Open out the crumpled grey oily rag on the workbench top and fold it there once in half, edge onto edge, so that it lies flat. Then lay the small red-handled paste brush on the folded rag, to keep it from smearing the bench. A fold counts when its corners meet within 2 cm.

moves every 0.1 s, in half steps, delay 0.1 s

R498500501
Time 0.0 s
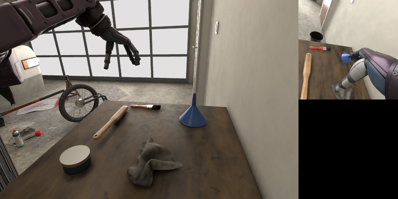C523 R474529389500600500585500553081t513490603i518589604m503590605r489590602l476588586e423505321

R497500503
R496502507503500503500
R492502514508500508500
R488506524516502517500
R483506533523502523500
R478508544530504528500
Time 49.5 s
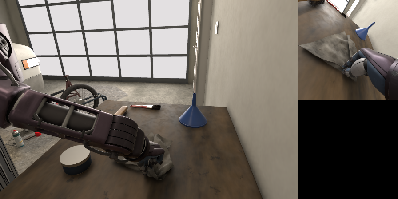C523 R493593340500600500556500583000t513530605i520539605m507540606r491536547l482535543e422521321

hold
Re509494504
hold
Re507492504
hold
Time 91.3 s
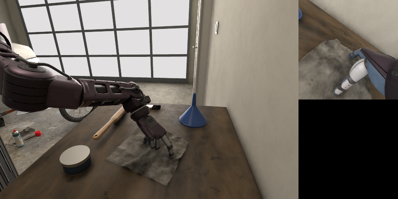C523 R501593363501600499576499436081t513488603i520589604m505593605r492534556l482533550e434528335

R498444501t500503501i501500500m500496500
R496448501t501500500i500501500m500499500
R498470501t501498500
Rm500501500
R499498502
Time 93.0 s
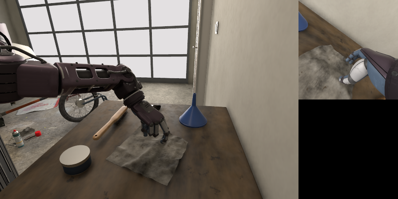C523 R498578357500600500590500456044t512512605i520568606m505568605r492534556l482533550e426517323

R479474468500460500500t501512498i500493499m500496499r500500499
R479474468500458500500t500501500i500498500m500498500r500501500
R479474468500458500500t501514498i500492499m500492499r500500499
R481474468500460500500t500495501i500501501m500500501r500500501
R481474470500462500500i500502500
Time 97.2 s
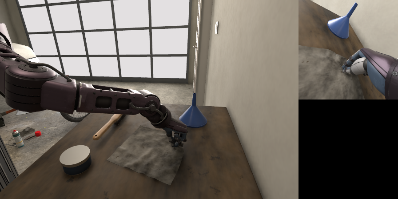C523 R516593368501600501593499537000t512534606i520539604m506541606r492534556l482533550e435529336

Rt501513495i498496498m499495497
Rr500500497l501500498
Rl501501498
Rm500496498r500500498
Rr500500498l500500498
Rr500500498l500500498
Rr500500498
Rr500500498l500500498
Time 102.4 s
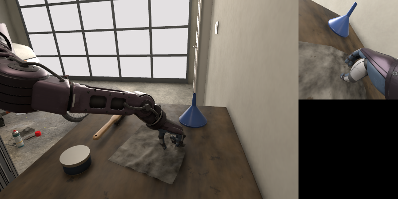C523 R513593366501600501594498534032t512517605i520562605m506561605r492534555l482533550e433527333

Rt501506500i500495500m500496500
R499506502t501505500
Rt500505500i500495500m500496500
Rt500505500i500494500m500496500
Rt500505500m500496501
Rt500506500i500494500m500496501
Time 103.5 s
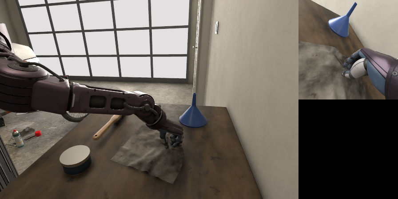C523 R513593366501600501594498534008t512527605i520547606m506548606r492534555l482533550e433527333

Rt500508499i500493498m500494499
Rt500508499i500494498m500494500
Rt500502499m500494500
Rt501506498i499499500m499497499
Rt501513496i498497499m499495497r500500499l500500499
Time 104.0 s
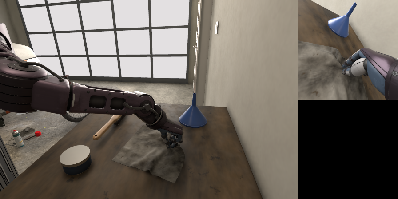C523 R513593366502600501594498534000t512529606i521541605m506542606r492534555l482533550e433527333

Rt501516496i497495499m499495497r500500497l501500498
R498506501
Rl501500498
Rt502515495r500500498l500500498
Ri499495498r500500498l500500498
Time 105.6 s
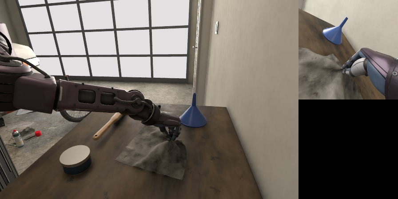C523 R513586367519598507592480533000t512530606i520540605m506542606r492535547l482535543e428523327

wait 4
R496498501
hold
hold
hold
R498496501502500494500
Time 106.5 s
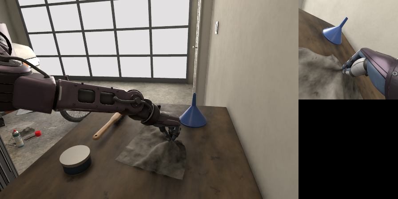C523 R513586367519598507592480533000t512530606i520540605m506542606r491536547l482535543e428523327

R498494501505500489500
R498490499506500483500
R496486499508500477500
R496484501509500471500
R493484504512498468500
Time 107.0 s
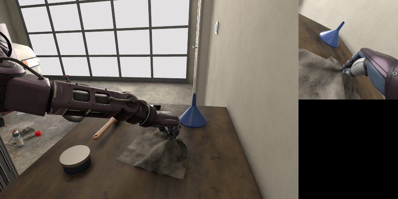C523 R514583366534594511588465532000t512530606i520539605m506542606r491536547l482535543e425523324

R495484505512498468500
R495484503511498472500
R498488501510500478500
R499492498506500485500
hold
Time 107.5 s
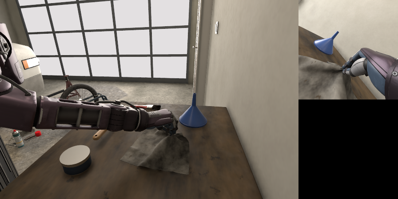C523 R513580367551584519579445529000t511531606i520539605m506542606r491536547l482535543e419530321

R500496500501500496500
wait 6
R499498502
hold
hold
hold
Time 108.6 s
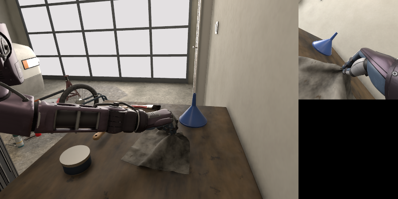C523 R514579367553583520578444529000t511531606i520539605m506542606r491536547l482535543e419531321

R514504508498502499500
R530510512
R535520515
R526528513
R503530505499500504500
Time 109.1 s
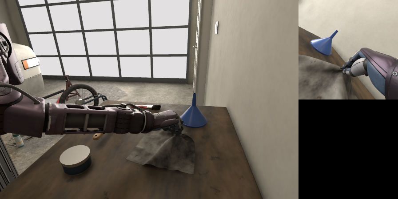C523 R519583369553583519578444528000t511531606i520539605m506542606r491536547l482535543e422536326

R483528495498500506500
R470524490496500507500
R467520491496500507500
R472514495495500511500
R480512497494500517500
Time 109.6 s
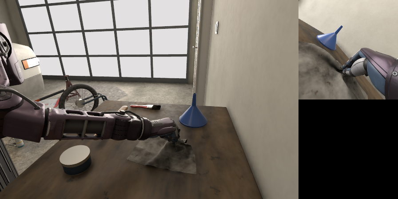C523 R514589367548586517581450530000t511531606i520539605m506542606r491536547l482535543e421535324

R486508496492500523500
R488508497491500527500
R491506496492502525500
R493504496490502522500
R493506496489500526500
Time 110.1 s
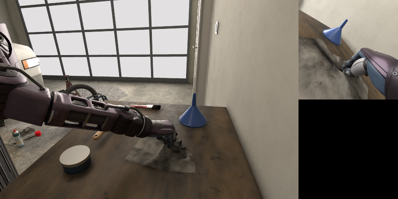C523 R511591366531595511589467532000t511531606i520539605m506542606r491536547l482535543e426525325

R495506497488500532500
R494506500489500534500
R493508502489500534500
R495506505491500529500
R495506505493498521500
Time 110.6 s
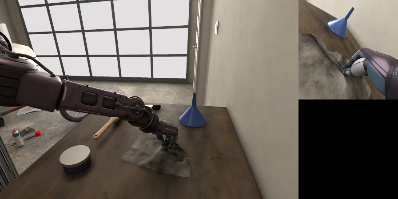C523 R510593365506600502594493533000t511531606i520539605m506542606r491536547l482535543e431522329

hold
R495506503498500506500
hold
R498504501
hold
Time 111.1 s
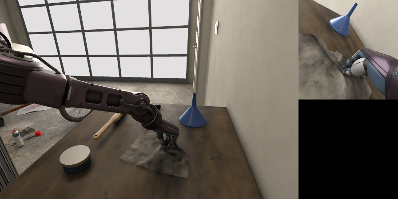C523 R509593365501600500594499534000t511531606i520539605m506542606r491536547l482535543e432522330

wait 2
R501506502t502510497i500501500m499498499r500500501
R509508506t501490501i503520504m500518503r501498502l501499502
R514508508t501467500i502540502m501538502r500499505l501499504
R518508509t501459498i501542501m500543501r500499507l501498506
R518510509t501461494i498537495m499539498
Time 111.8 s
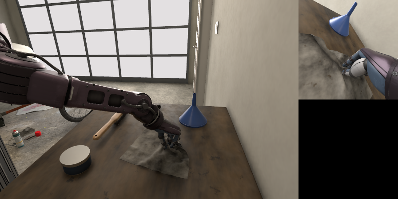C523 R512593366501600500594499534051t512505607i522570609m506568608r492534552l482533547e434523333

R514510508t501475493i496530491m498533494r500499504l500499503
R511508507t500493498i498513496m498524493r500500502
Rt500502501i500503499m499515494r500500501
R499490504t500505502i501496502m499506497
R495472503t500506502i501496502m501492504
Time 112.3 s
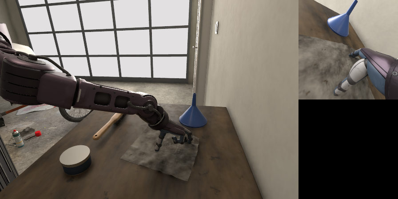C523 R514594367501600500594499534081t513485602i519592603m504603600r492534555l482532550e435524335

R498456501m501487505
R498442501t500501500
R498448501m501494502
R498468501
hold
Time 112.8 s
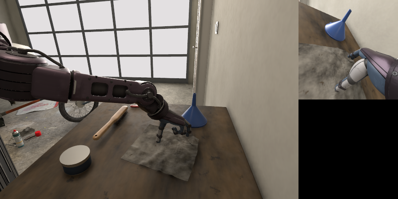C523 R514584367501600500594499534081t513490603i520588605m505591605r492534555l482532550e434520332

Rm500499500
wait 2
R498498501
hold
Rt500502501i500499500m500498500
R493490496t500518501i500488500m500487500
R485478488t500517501i500489500
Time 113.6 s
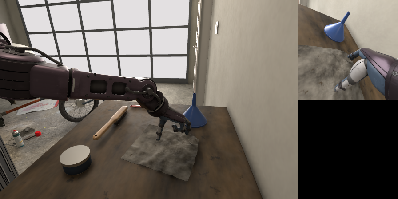C523 R514583367501600500594499534078t513494604i520583606m506585605r492534555l482532550e433520332

R469464467500506500500i500491499m500488500
R452458446500514500500t500511499i500491499m500488500
R434454427500522500500t499507500i500488500m500488500
R424454418499524502500i500499500m500499500
R423454416499524502500t501516498i500495500m500496499r500500499l500501499
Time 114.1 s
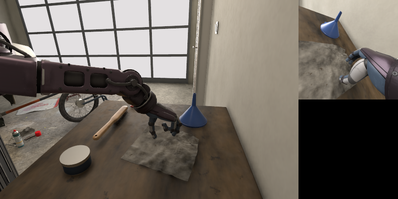C523 R503574354501600500598499522042t512512604i520567605m506567605r492534555l482532550e421513319

R428456419499522502500t500503500i500496500m500496500r500500501l500500501
R440464435500518500500t501515497i499489499m499490498r500500499l500500499
R454472453500514500500t500495501i500498500m500497501r500500501l500500501
R474484475
R488492489
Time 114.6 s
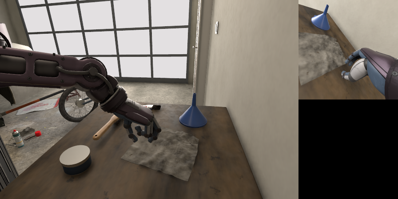C523 R490566339501600500600499509031t513519604i519562605m505562605r492534556l482533550e406505311

Rm500501500
hold
hold
R513506512500506500500t500501500m500499500
R532514521500514500500t500510499i500495500m500495499r500500499l501500499
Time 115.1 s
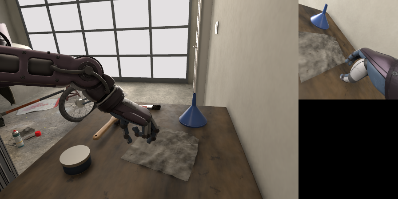C523 R490566339501600500600499508035t513516604i520563605m505563605r492534556l482533550e407505311

R561528536498526499500t500502500i500498500m500498500l501500500
R581536546498534499500t501513497i500494499m500494498l500500499
R597542556498540499500t500497500i500501500m500501500l500500501
R601544557499542498500
R602544560499544498500m500503501e598550600
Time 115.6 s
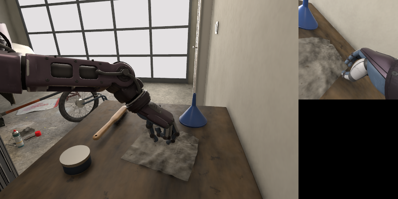C523 R509575349500600500598500481027t513521604i520560605m505560605r492534555l482533550e426515324

R595542556499542498500e589548610
R583540548499536498500e577542611
R561546536499528498500l500500499
R536552522499516498500
R516556510
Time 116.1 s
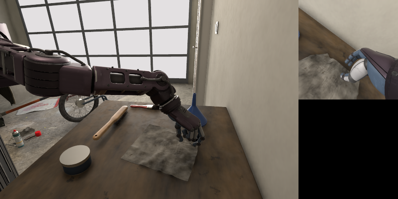C523 R527586359501600499590499456031t513518604i520561605m505561605r492534555l482533550e442525347

R503552503
R500538500
R498520499r500500501
hold
hold
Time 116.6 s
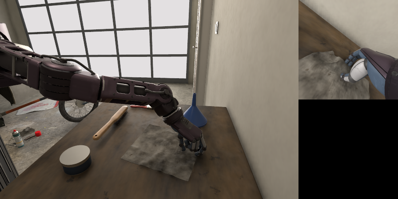C523 R527593359501600499590498456030t513518604i520561605m505561605r492534556l482533550e443529351

R498504499
Rt500499501
Rt500504500i500495500m500496500
R498506499499500502500
Rt500504500i500495500m500495500
Rt500504500i500495500m500496500
Ri500495500m500496500
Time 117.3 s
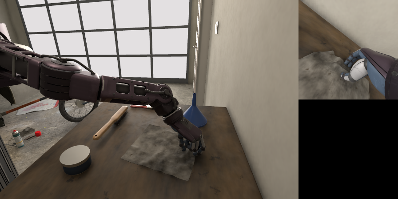C523 R527593359500600499590499456023t513520604i520555605m505556605r492534556l482533550e444529351

Rt500499500i500495500m500496500
Rt500499500i500495500m500496500
Ri500495500m500496500
R498504501i500495500m500496500
Ri500495500m500496500
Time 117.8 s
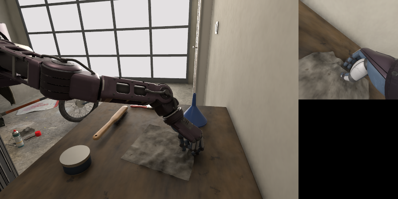C523 R527593359500600499590499456017t513519604i520548605m505550605r492534556l482533550e444529351

Ri500495500m500496500
Ri500494499m500496500
Ri500494499m500496500
Ri500495499m500496500
R498506499m500496500
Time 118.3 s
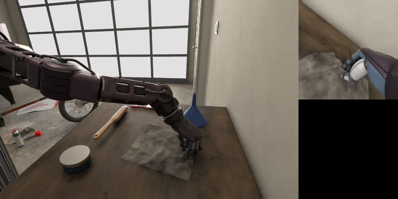C523 R527593359500600499590499456009t513520604i520540605m505543605r492534556l482533550e443529351

Rm500496500
Rm500496500
Rt500506500i499498500m500500499r500500499
Rt500511499i499496499m500498499r500500498l500500499
Rt501513498m499498499r500500497l501500498
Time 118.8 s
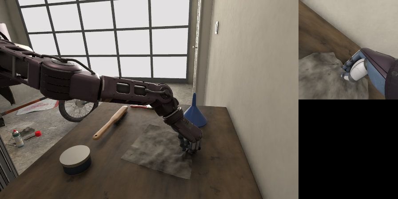C523 R527593359500600499590499456004t512522604i519537604m505540604r492534555l482533550e444529351

Rt501511498i499497499
Rt501509498m500497499r500500498l501501498
Rr500500498l501500498
Rr500500498l500500498
Rt501509498m499498499r500500498l500500498
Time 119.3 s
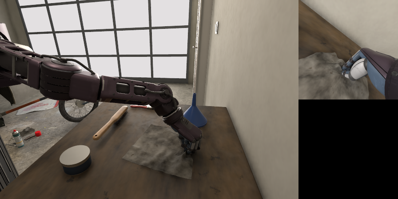C523 R527593359500600499590499456000t513525604i519536603m506538604r492534552l483533546e444529351

Rr500500498l500500498
Rt501513496i498496498m499496498r500500498
Rt502517494i497494497m499494496r500501498l500501498
R498504499t502518494
Rr500501499
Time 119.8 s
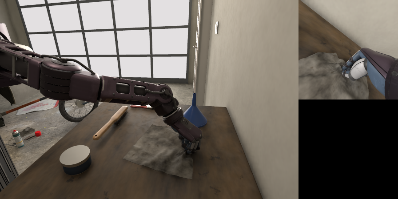C523 R527593359500600499590499456000t513527604i519537604m506537604r492534549l482534544e444529351

Rm498494497r500501499l500501499
hold
hold
Rr499501499
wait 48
R499500502
Rt502515495i498494497e498512501
Rm498495497e494522500
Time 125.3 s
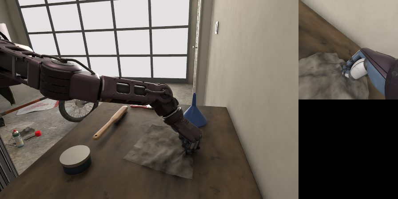C523 R527593359500600499590499456000t513527604i519537604m506537604r491536547l482535543e443530351

Rt501513496e490528499
Ri498495498m499496498e491532504
Re490534506
Rt502512497e490534508
Re491534510
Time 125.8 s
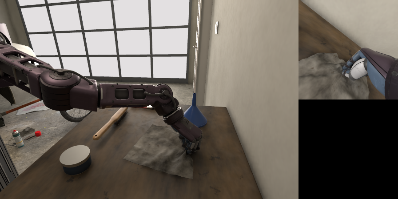C523 R527593359500600499590499456000t512527604i518538604m505537604r491536547l482535543e441537352

Re490534514
R498500499e492534516
Re491532520
Re492532523
Re493532527
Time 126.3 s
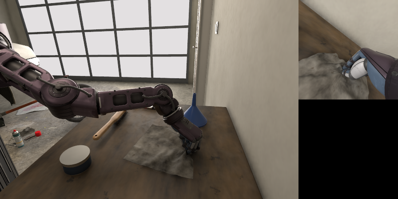C523 R527593359500600499590500456000t512527604i518538604m505537604r491536547l482535543e439544356

Re494532530
Re494528531
Re495526536
Re496522538
Re498520541
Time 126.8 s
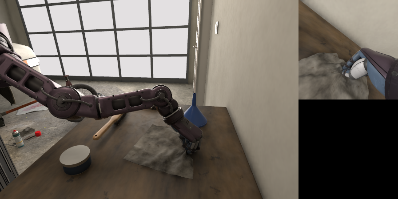C523 R527593359500600499590500456000t512527604i518538604m505537604r491536547l482535543e438551363

Re499516543
Re501512546
R496500501497500495500
R493498502494500490500e485526519
R488494505492500483500
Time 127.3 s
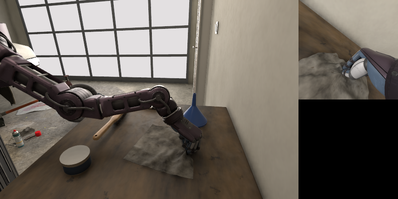C523 R527593359503600498590497456000t512527604i518538604m505537604r491536547l482535543e437555371

R483488510488500474500
R478482513484500467500
R473478516481500462500
R467478516481500460500
R462480519483500461500
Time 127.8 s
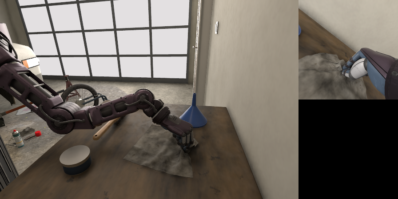C523 R523590361527595486585469458000t512527604i518538604m505537604r491536547l482535543e424569371

R455480523484500465500
R445480529486500474500
R435482535489500480500
R426486537492500483500
R424498538
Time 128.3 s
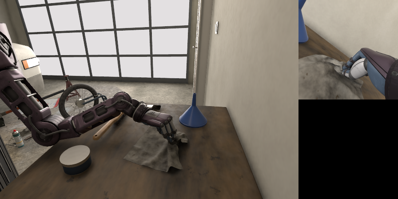C523 R510586367547585477576448462000t512527604i518538604m505537604r491536547l482535543e408580373

R424510536501500498500
R434520532502500507500e452518502
R445526527507500514500e469510486
R461526521508500517500e487502480
R476520512508500517500
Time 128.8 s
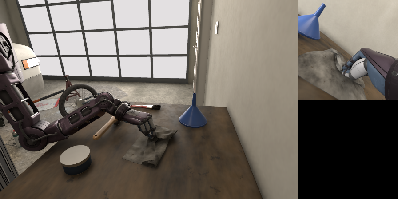C523 R496590374543588479579453461000t512527604i518538604m505537604r491536547l482535543e397584373

R487512509505500512500
hold
hold
hold
hold
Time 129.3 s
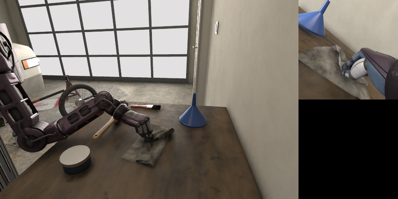C523 R494592375538591481581458460000t512527604i518538604m505537604r491536547l482535543e397584373

hold
R495498503t501511497i499495498
R493498504t501508497i501500499m500501499r500500501l500500501
R490498506t501503499i502511502m501510500r500498506l501499503
R490498506t500499500i501514501m501514501r500499505l501498506
R493498504i501511500m500514501r500499503l500499504
R495496503i500509499m500507501r500500502
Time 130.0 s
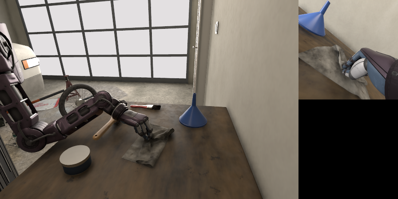C523 R493591376538591481581458460006t513528604i520546606m505548605r491534552l482533547e396585373

R498484501501500504500i500505500l500500501
R498468501504500509500r500500502l500500501
R499448498507500514500l500500501e536490522
R501438490508498519500r500500502l500500501e542490561
R504442478509494521500e547482612
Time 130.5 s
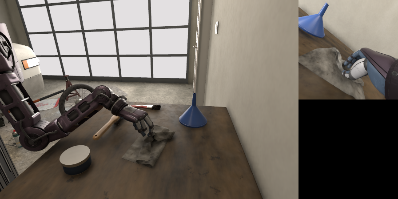C523 R492585376532593484584464458013t512527604i520553605m505552605r491534554l481533549e401583377

R508450463509490523500e563460657
R508458446509488527500l501500501e591414681
R509462434509484529500e625360671
R508466436508482531500e635328624
R508470444507482529500e624328565
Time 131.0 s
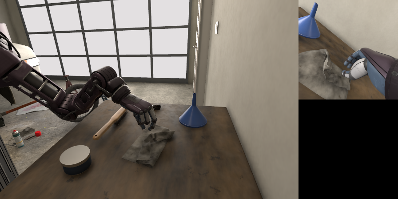C523 R494574364513599495592486465013t512526604i520553605m505552605r491534555l482533550e424561413

R505474456507488522500e590366521
R502480468504492516500l500499500e558408499
R500488484e528454495
hold
hold
